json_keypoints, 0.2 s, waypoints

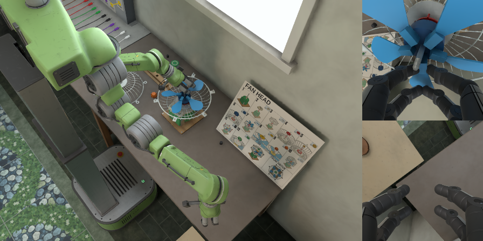R 122 -669 208, 0 1 -100, 56 83 1, 36, tips 19 -26 147, 18 26 146, -18 26 147, -18 -26 147. L 465 -194 204, 52 -35 -78, 28 93 -22, 7, tips 18 12 147, 18 -12 146, -18 -6 146, -18 6 146. Base. Camera -165 -854 1350, 35 40 -84, 75 -66 0
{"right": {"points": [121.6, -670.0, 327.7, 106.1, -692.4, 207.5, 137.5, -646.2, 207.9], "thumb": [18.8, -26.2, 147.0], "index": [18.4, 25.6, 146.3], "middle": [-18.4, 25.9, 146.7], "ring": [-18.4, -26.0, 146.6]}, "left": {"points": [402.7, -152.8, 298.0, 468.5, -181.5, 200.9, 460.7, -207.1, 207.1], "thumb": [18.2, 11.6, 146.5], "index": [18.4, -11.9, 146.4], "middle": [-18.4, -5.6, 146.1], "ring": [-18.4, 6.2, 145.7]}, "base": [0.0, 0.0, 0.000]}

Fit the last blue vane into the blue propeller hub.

{"right": {"points": [121.5, -669.9, 327.7, 105.9, -692.4, 207.5, 137.3, -646.2, 207.8], "thumb": [18.8, -26.0, 147.0], "index": [18.4, 25.5, 146.3], "middle": [-18.4, 26.2, 146.9], "ring": [-18.4, -25.4, 146.7]}, "left": {"points": [400.1, -168.7, 300.3, 465.9, -190.5, 201.9, 460.2, -209.5, 204.3], "thumb": [18.2, 5.0, 143.7], "index": [18.4, -2.5, 142.5], "middle": [-18.4, 2.5, 142.7], "ring": [-18.4, -1.1, 142.6]}, "base": [-0.1, 0.0, 0.000]}
